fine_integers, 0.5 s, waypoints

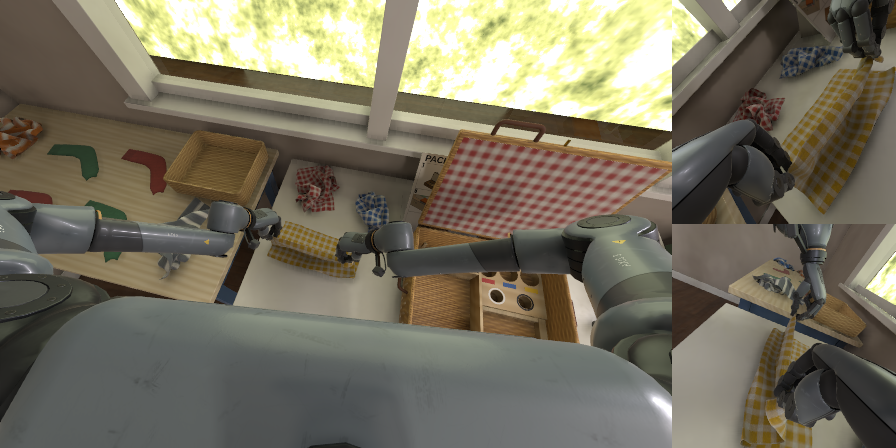R 371 -2 853, -17 7 -98, 39 92 0, 0, tips 18 51 119, 24 57 124, 6 53 123, -14 43 56. L 426 250 861, -15 9 -98, -83 53 17, 0, tips 18 -42 122, 24 -58 125, 6 -55 124, -14 -42 56. Base. Head 6 63. Camera 113 6 1600, 45 5 -89, 10 -99 0
37058,-246,85340,-5914,-29016,-521,0,1789,5063,11870,2438,5677,12410,560,5313,12350,-1354,4259,5649,42558,25045,86078,14562,-26728,-2305,0,1752,-4194,12213,2448,-5805,12474,560,-5547,12377,-1353,-4245,5634,0,0,0,1008,10979

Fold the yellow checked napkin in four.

32170,-108,87175,-5924,-29040,-530,0,2107,6856,10833,2336,4047,11694,560,4034,11555,-1343,4277,5711,38102,25444,88922,14904,-27353,-495,0,1865,-5512,11647,2351,-4735,12082,560,-4784,11991,-1339,-4219,5653,1,0,-6,883,10948
